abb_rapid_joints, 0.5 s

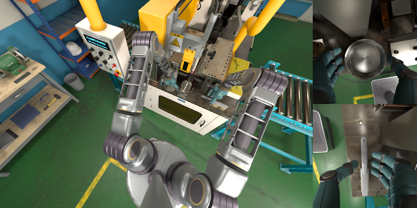R joints -7 67 -19 75 3 35 -3, 830 -178 79, 7 7 -99, 100 -1 7, 49, tips 0 -40 231, 37 38 235, 0 37 235, -37 37 235. L joints 6 60 -9 92 -32 10 97, 805 268 44, 29 -5 -95, -19 -98 0, 168, tips 0 99 232, 37 -97 235, 0 -97 235, -37 -97 235. Torso joints 292. Camera 37 31 1125, 41 22 -89, 47 -88 0
T_ROB_R: MoveAbsJ [-6.6,66.5,-19.0,74.6,2.8,35.4,-2.8], vmax, fine, tool0;
T_ROB_R: g_MoveTo 49.1;
T_ROB_R: Set_thumb [0.0,-40.1,231.4];
T_ROB_R: Set_index [36.8,37.8,234.8];
T_ROB_R: Set_middle [0.0,37.3,234.7];
T_ROB_R: Set_ring [-36.8,37.3,234.7];
T_ROB_L: MoveAbsJ [6.5,60.0,-9.1,91.7,-31.6,9.8,96.8], vmax, fine, tool0;
T_ROB_L: g_MoveTo 167.9;
T_ROB_L: Set_thumb [0.0,99.4,232.1];
T_ROB_L: Set_index [36.8,-96.9,234.7];
T_ROB_L: Set_middle [0.0,-96.9,234.6];
T_ROB_L: Set_ring [-36.8,-97.0,234.6];
Set_torso [292.2];

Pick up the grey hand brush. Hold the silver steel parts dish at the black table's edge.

T_ROB_R: MoveAbsJ [-6.5,66.8,-18.9,74.4,2.8,35.4,-2.8], vmax, fine, tool0;
T_ROB_R: g_MoveTo 31.1;
T_ROB_R: Set_thumb [0.0,-30.7,232.1];
T_ROB_R: Set_index [36.9,28.0,234.8];
T_ROB_R: Set_middle [0.0,27.5,234.7];
T_ROB_R: Set_ring [-36.9,27.7,234.7];
T_ROB_L: MoveAbsJ [6.4,60.4,-9.2,91.6,-31.6,9.5,96.8], vmax, fine, tool0;
T_ROB_L: g_MoveTo 152.7;
T_ROB_L: Set_thumb [0.0,93.4,232.1];
T_ROB_L: Set_index [36.9,-87.3,234.6];
T_ROB_L: Set_middle [0.0,-87.3,234.6];
T_ROB_L: Set_ring [-36.9,-87.4,234.6];
